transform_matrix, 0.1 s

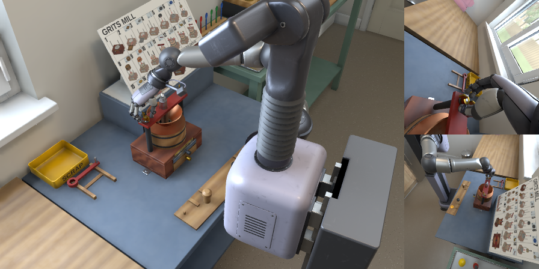R 511 -257 989, 4 -4 -100, 64 77 -1, 24, tips 13 21 105, 20 57 106, 6 57 105, -8 34 54. Base. Camera -55 506 1795, 32 -65 -69, -90 -44 -1
matrix: -0.764 0.643 0.041 0.511 0.642 0.766 -0.043 -0.257 -0.059 -0.006 -0.998 0.989; gripper: 0.024; thumb: 0.013 0.021 0.105; index: 0.020 0.057 0.106; middle: 0.006 0.057 0.105; ring: -0.008 0.034 0.054
base: 0.000 0.000 0.000

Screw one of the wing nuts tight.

matrix: -0.764 0.644 0.041 0.511 0.642 0.765 -0.044 -0.257 -0.060 -0.008 -0.998 1.010; thumb: 0.013 0.020 0.105; index: 0.020 0.057 0.105; middle: 0.005 0.058 0.105; ring: -0.009 0.034 0.055
